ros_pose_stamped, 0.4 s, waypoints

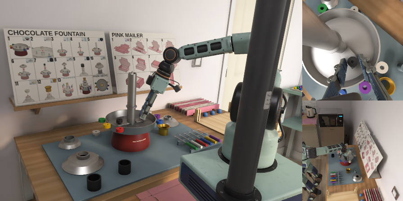R 548 74 983, 14 36 -92, 93 -36 0, 34. Base. Camera -390 497 1358, 86 -42 -29, -42 -90 5
pose: {position: {x: 0.5480, y: 0.0736, z: 0.9829}, orientation: {x: -0.809, y: -0.552, z: -0.164, w: 0.112}}
gripper: {position: 0.0337}
base: {forward: 0.0000, left: 0.0000, turn_left: 0.000}

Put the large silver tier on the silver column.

pose: {position: {x: 0.5473, y: 0.0723, z: 0.9868}, orientation: {x: -0.812, y: -0.549, z: -0.165, w: 0.111}}
